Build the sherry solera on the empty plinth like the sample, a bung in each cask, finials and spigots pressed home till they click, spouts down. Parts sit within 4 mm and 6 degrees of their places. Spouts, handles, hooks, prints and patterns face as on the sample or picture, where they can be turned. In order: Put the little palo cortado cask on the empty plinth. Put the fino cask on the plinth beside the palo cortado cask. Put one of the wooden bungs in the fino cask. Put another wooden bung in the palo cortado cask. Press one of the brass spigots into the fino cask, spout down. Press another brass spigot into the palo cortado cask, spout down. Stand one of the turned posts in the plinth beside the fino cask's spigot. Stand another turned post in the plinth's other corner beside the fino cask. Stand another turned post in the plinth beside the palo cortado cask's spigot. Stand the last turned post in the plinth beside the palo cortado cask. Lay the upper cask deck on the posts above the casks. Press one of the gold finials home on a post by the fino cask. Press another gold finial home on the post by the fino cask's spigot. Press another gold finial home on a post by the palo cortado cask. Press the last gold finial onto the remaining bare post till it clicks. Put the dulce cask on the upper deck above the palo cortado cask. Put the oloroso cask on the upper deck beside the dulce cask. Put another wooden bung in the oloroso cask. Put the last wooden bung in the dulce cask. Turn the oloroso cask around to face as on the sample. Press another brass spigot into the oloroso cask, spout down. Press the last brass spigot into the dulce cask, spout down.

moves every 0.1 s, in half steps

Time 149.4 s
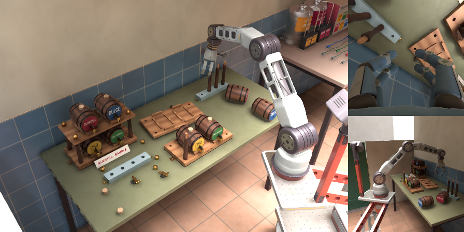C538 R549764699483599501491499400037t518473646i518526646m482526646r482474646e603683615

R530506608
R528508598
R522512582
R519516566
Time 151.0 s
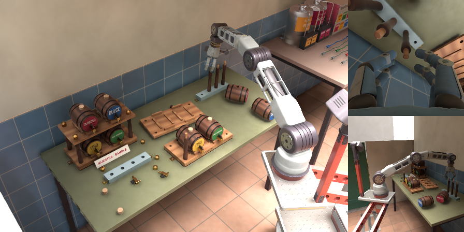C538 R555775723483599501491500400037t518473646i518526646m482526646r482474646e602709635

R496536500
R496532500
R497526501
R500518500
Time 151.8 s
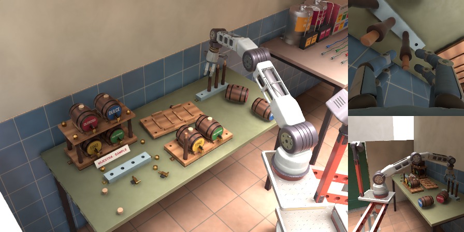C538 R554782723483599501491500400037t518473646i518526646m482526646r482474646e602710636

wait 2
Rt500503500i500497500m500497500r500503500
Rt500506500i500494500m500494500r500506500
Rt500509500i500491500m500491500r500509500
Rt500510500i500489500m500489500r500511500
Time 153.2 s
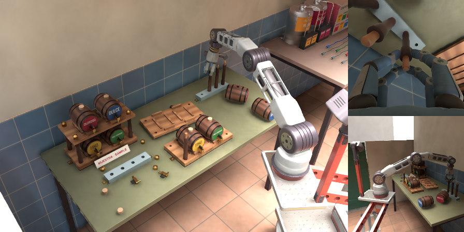C538 R554782723483599501491500400016t519484645i518516645m482505641r482495641e602710636

R500488500
R499476502
R499468502
R498472499
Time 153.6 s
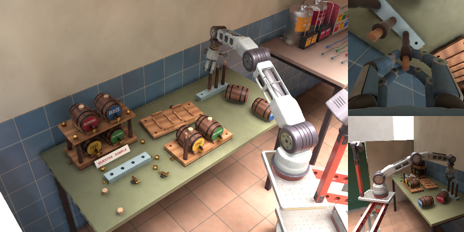C538 R554777723483599501491500400016t519484645i518516645m482505641r482495641e602710636

R496474494
R491480485
R481486469
R471492452
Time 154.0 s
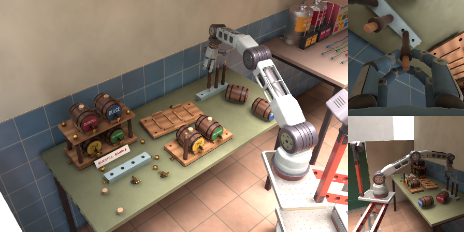C538 R551774719483599501491500400016t519484645i518516645m482505641r482495641e601706633

R461494432
R454492418
R446492407
R444492402
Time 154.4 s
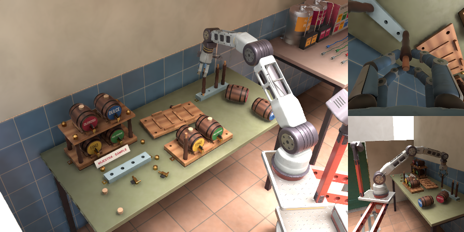C538 R541773702483599502491500400016t519484645i518516645m482505641r482495641e599694623

R443492399
R443490399
R441490398
R441490398t499526486i501462478
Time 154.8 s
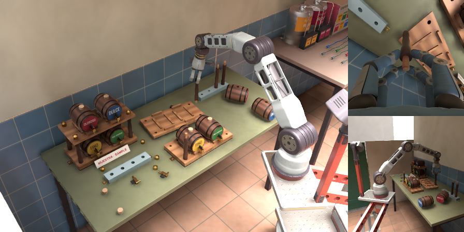C538 R530771681483599502491500400016t519484645i518516645m482505641r482495641e595683610

R443490399i501462478
R443492399i501462478
R443492399i501462478
R443492399i501462478
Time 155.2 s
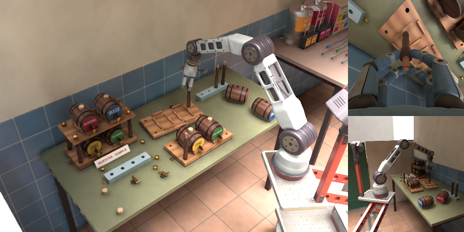C538 R518769661483599502491500400016t518484645i518516645m482505641r482495641e592677599

R443490399i501462478
R441492398i501462478
R441492398i501462478
R443492399i501462478
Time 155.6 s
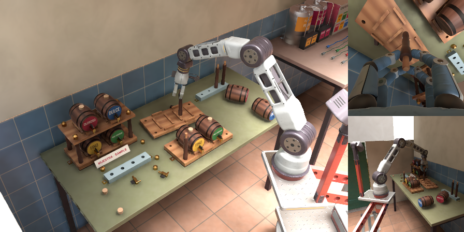C538 R506768641483599502491500400016t518484645i518516645m482505641r482495641e588674588

R443490399i501462478
R443492399i501462478
R443494397i501462478
R446494396i501462478
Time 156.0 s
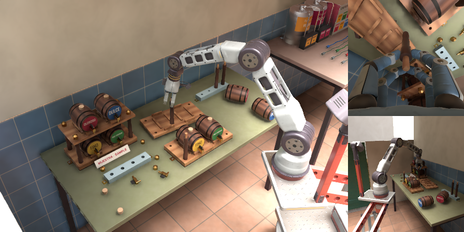C538 R495766621483599502491500400016t518484645i518516645m482505641r482495641e584673579

R456500399i501462478
R469506404i501462478
R488516415i501462478
R506524428i501462478
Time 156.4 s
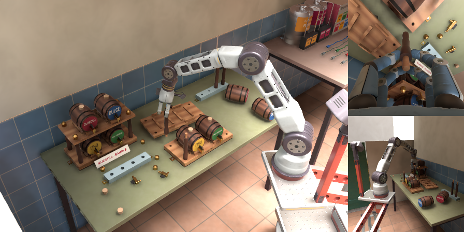C538 R490768602483599502491500400016t518484645i518516645m482505641r482495641e582672571

R524530447t500526487i501462478
R531530466i501462478
R524530482i501462478
R512526492i501462478
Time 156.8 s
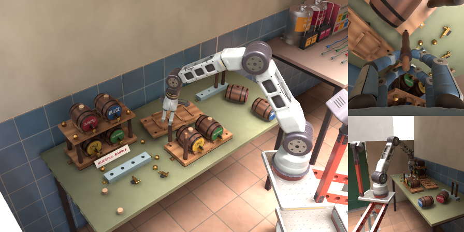C538 R494774596483599502491500400016t518484645i518516645m482505641r482495641e584669568

R503518499i501462477
Ri501462477
Ri501462478
Ri501462478
Ri501462478
R500500500i501462477
R503504499i501462477
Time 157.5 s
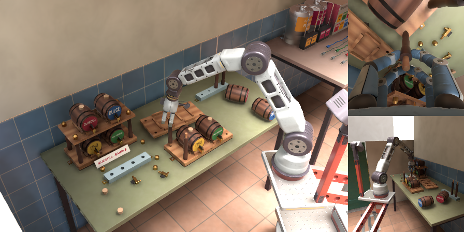C538 R495776596483599502491500400016t518484645i518516645m482505641r482495641e584670568

Ri501462478
hold
hold
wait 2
R500502500
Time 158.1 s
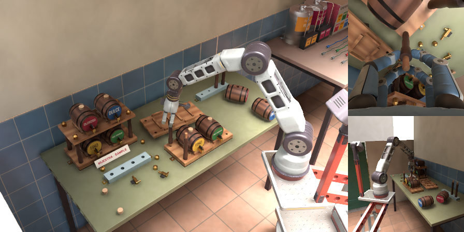C538 R495776596483599502491500400016t518484645i518516645m482505641r482495641e584670568

hold
R500504500
R500506500
R500508500
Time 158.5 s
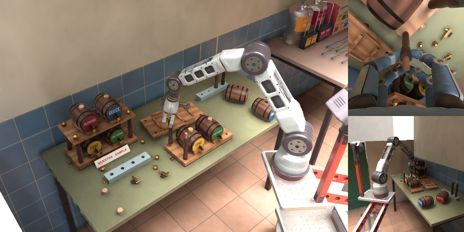C538 R495777596483599502491500400016t518484645i518516645m482505641r482495641e583670568

hold
hold
R500506500
R502512501
R502516501
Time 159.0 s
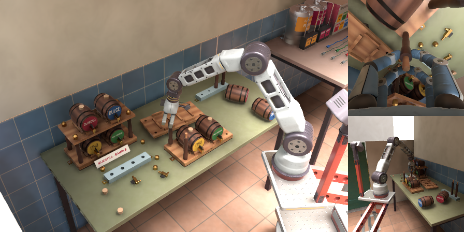C538 R495778596483599502491500400016t518484645i518516645m482505641r482495641e583670568

R502516501
R500514500
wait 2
R500506500t500514494i500479491m500487493r500514493
R500502500t501500500i500499500m500499500r500501500
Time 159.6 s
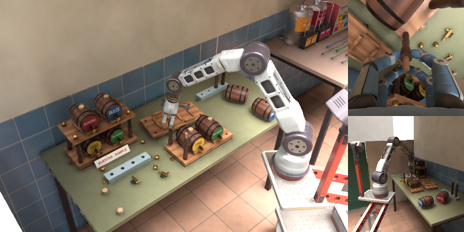C538 R495778596483599502491500400017t518484645i518516645m482505642r482495642e583670568

R500500500t500499500i500500501m500501500r500499500
Ri500501500
Rt500500499m500500499r500500499
Rt500500499i500500499r500500499
Rt500496500i500504499m500504500r500495500
Rt500489501i500510500m500515503r500485503
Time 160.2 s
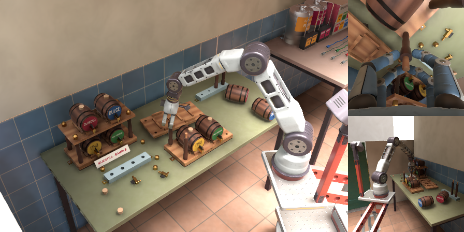C538 R495778596483599502491500400025t518479645i518520645m482509642r482490642e583670568

Rt500488501i500511501m500518504r500482504
Rt500493501i500507501m500515504r500485504
Rt501499501m500509502r500491502
Rm500505501
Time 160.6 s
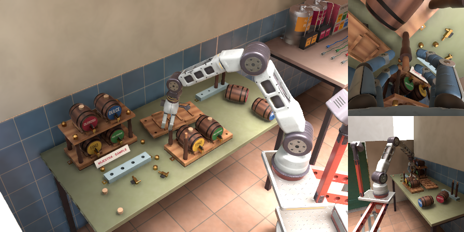C538 R495778596483599502491500400042t519471647i518529646m482527646r482473646e583670568

hold
Rr500498500
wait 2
R500480500t500503500i500498501m500498501r500502501
R500462500t500505500i500496500m500496500r500504500
R500446500t500505500i500495500m500495500r500505500
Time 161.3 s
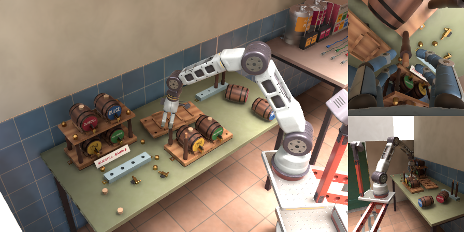C538 R495774596483599502491500400037t519474647i518527647m482527647r482473647e584669568

R500448500t500505500i500495500m500495500r500505500
R500450500t500505500i500495500m500495500r500505500
R500460500t500505500i500495500m500495500r500505500
Rt500505500i500495500m500495500r500505500
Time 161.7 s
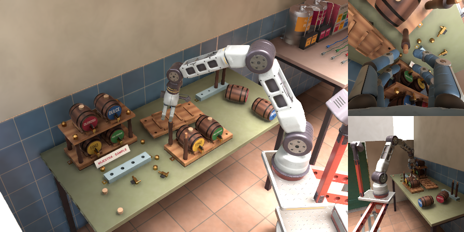C538 R495765596483599502491500400025t519481647i518521647m482521647r482479646e588667566

R499496502t500505500i500495500m500495500r500505500
R499506502t500505500i500495500m500495500r500505500
R499508502t500505500i500495500m500495500r500505500
R500508500t500505500i500495500m500495500r500505500
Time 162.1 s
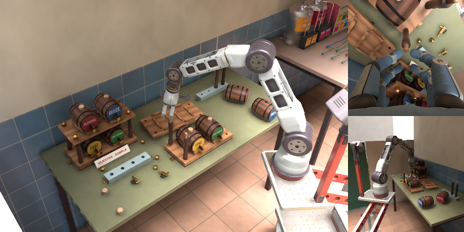C538 R495765596483599502491500400013t519487647i518516647m482515647r482484647e588667567

R500506500t500505500i500495500m500495500r500505500
Rt500505500i500495500m500495500r500505500
Rt500505500i500495500m500495500r500505500
Rt500504500i500495500m500495500r500505500
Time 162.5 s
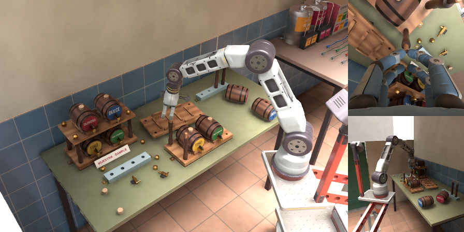C538 R495766596483599502491500400001t519493647i518510647m482509647r482490647e587667567

Ri500495500m500495500r500505500
Rt500503498i500495498m500495498r500504498
Rt500514493i500481490m500481490r500519490
R500498500t500516492i500478488m500479488r500521489
R500500500t500519490i500474485m500474485r500525485
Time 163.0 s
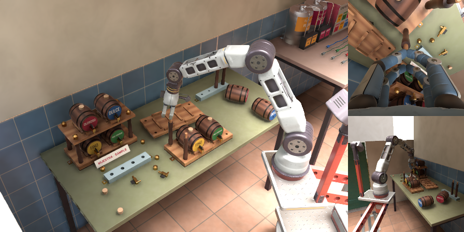C538 R495765596483599502491500400000t519497646i518507646m482505646r482495646e587667567

R500506500i500473484r500525485
R500512500t499519489i500472483m500473483r500526484
R500516500t499517491i500475486m500477486r500523487
R500522500t500512494i500481491m500483491r500517492
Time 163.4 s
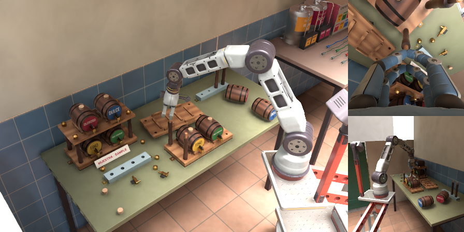C538 R495766596483599502491500400000t518497646i518507646m482505646r482494646e587667567

R500526500t500508497i500487495m500489495r500511495
R500528500t500505498i500491497m500493497r500507497
R498530499
R501528498t500506497i500489495m500491496r500509496
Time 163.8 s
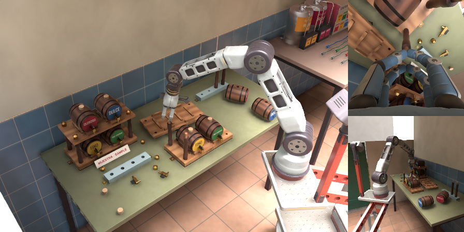C538 R494768596483599502491500400000t518497646i518508647m482505646r482494646e586668567

R501530498t501507497i500487494m500489495r500511495
R501530498t501508496i500486493m500488494r500512494
R500530500t501509496i500484493m500487493r500513494
R500528500t500510496i500483493m500485493r500514494
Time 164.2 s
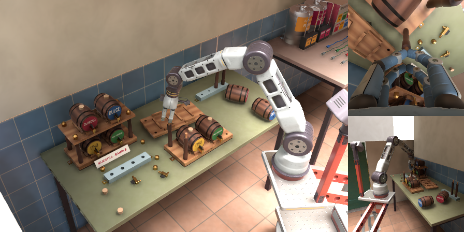C538 R494771596483599502491500400000t518497646i518509646m482505646r482494646e585669567

Rt500511495i500482492m500484492r500515492
R501518498i500480491m500483491r500517491
R503512499t500513494i500479490m500482491r500518491
R503506499i500478489m500481489r500519490
R503500499t500514493i500477489m500480489r500520490
R500498500t500515492i500476488m500478488r500521489
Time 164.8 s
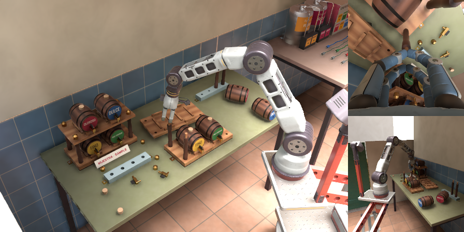C538 R495771596483599502491500400000t518497646i518509647m482505646r482494646e585669567

Rt500516491i500475486m500477487r500522487
R500500500i500473485m500476486r500523486
Rt500518490i500472484m500475485r500525486
Ri500471483m500474484r500525485
Rt500519489i500470482m500473483r500526484
R507500499t500520488i500469481m500472482r500527483
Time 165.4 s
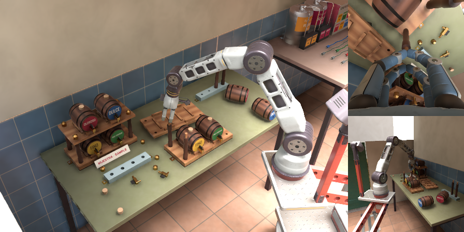C538 R495770596483599502491500400000t518497646i518508647m482505646r482495646e586668567

R512500499t500521487i500468480m500471481r500529482
Rt500522487i500467479m500470480r500530481
Rt500523486i500466478m500469479r500531480
R502500501i500465477m500468478r500531479
Rt500524485i500464476m500467477r500532478
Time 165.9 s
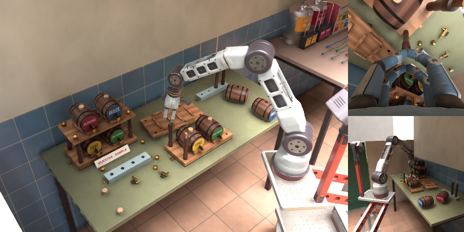C538 R496770596483599502491500400000t518497646i518508647m482505646r482495645e587668567

Rt500525484i500463475m500466476r500533477
R500492500t500521487i500467479m500470480r500529481
R500480500t500504495i500486491m500489492r500511492
R506474511t500485500i500509499m500513500r500488500
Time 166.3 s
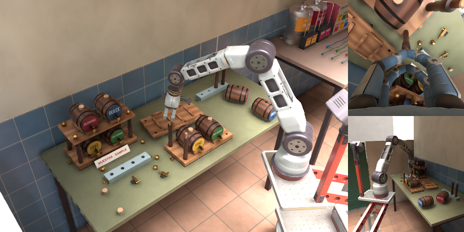C538 R497768596483599502491500400000t518495645i518506645m482505645r482494645e587667567

R514484528t500478501i500520501m500522501r500479501
R526494549t500481502m500520502
R536498567
R544498586501500503500i500505500
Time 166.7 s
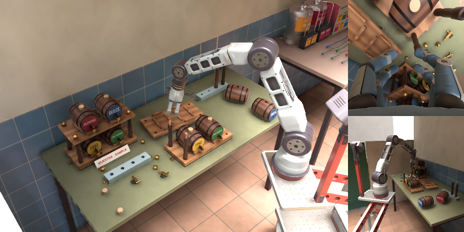C538 R502767607483598501491500400035t518475647i518525647m482525647r482475646e590666570

R550498597
R556496604501500503500
R557498607501500503500
R556498609501500503500
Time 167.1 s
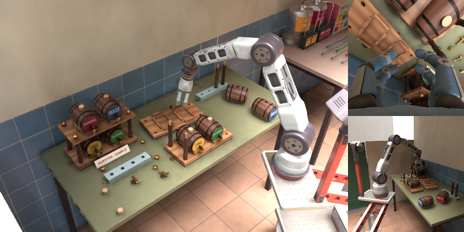C538 R513766627480598502491500400036t518474647i518526647m482526647r482474646e596666577

R555498606501500503500
R557498607501500503500
R557496607501500503500
R556498609501500503500
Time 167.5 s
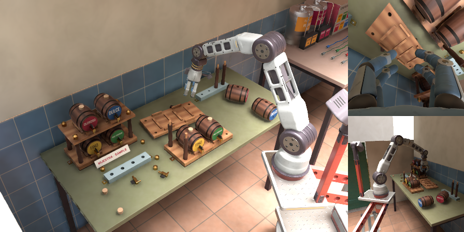C538 R524765649478598502491500400036t518474647i518526647m482526647r482474646e599667586

R557498607501500503500
R557498607500502504500
R555496606
R555498606501500503500
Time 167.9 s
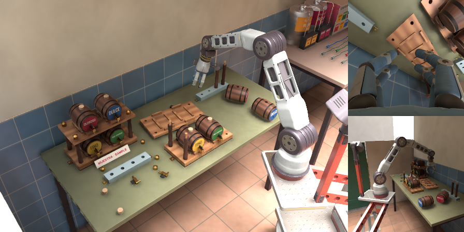C538 R536765670476597501491499400036t518474647i518526647m482526647r482474646e603671597

R556498604503500503500
R557498607503500503500
R557498607501500503500
R555500606500500504500
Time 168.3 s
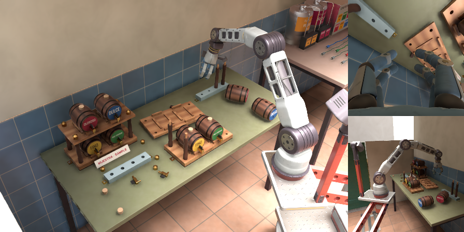C538 R547764692474596502491499400036t518474647i518526647m482526647r482474646e606677609

R556498604
R558498605501500503500
R557498607501500503500
R555502602
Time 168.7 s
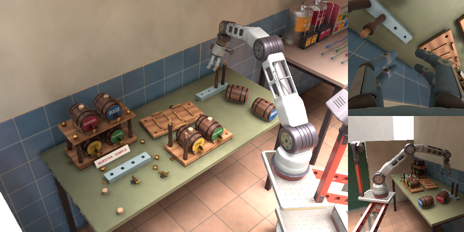C538 R558764713471596502491499400036t518474647i518526647m482526647r482474646e610688623

R549504595501500503500
R543508583
R537512569501502503500
R528518550
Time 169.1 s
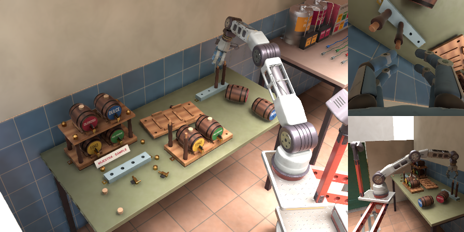C538 R567765729470595502491499400036t518474647i518526647m482526647r482474646e613704636

R518522532
R510520518
hold
hold
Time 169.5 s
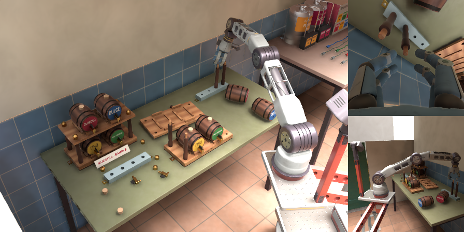C538 R569768732470595502491500400036t518474647i518526647m482526647r482474646e614710640

hold
R496506500
R493514501500498500500
R492526503
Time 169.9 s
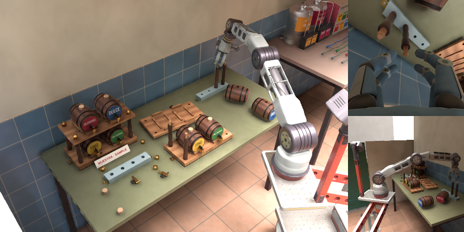C538 R568770732470595502491500400036t518474647i518526647m482526647r482474646e613711640

R493534501
R493538501
R493538501
R495532502
